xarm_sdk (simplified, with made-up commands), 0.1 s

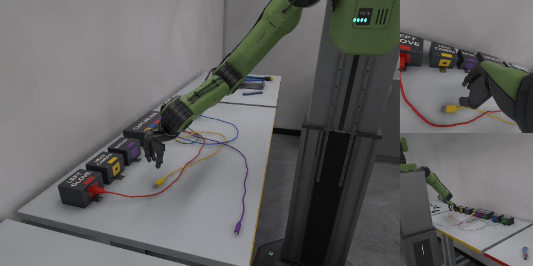R 347 -530 72, 0 -8 -100, -51 -86 7, 29, tips 15 25 124, 24 68 125, 6 69 125, -10 41 66. Base. Camera 986 -76 517, -83 -38 -41, -42 91 -1
arm.set_servo_cartesian([347.0, -530.0, 72.3, 175.9, -2.5, -30.7])
arm.set_gripper_position(254)
arm.move_thumb(15.3, 25.1, 124.0)
arm.move_index(23.7, 68.5, 125.1)
arm.move_middle(6.2, 69.0, 125.2)
arm.move_ring(-10.1, 40.5, 65.6)
base.move(0.0, 0.0, 0.0)

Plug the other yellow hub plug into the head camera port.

arm.set_servo_cartesian([346.6, -530.5, 72.0, 175.8, -2.5, -30.6])
arm.move_thumb(15.4, 25.0, 124.0)
arm.move_index(23.6, 68.5, 125.1)
arm.move_middle(6.1, 69.1, 125.1)
arm.move_ring(-10.1, 40.5, 65.7)
base.move(-1.7, 0.0, 2.0)
